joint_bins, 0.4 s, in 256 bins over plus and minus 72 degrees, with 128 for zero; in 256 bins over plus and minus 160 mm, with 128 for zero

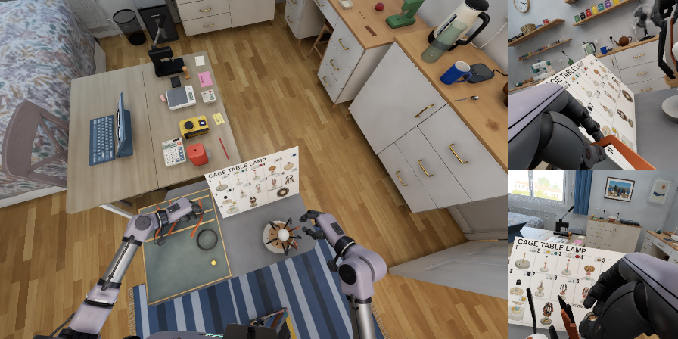R joints -36 11 135 42 -52 -5, 297 -170 294, 7 52 -85, 96 19 19, 14, tips 15 32 124, 22 62 125, 5 61 125, -11 40 65, -27 39 58. L joints -24 30 106 85 -49 -54, 313 243 189, 3 -45 -89, -75 58 -32, 0, tips 15 -38 124, 21 -55 125, 5 -45 62, -12 -43 56, -28 -40 51. Torso joints 639. Base. Head 5 69. Camera 216 5 1006, 36 3 -93, 9 -100 0

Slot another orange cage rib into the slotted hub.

157 144 114 168 102 124 40 128 128 128 128 128 128 128 128 128 128 128 129 128 127 129 136 116 129 140 107 132 0 127 128 128 128 128 128 128 128 128 128 128 128 128 128 128 128 128 128 128 128 128
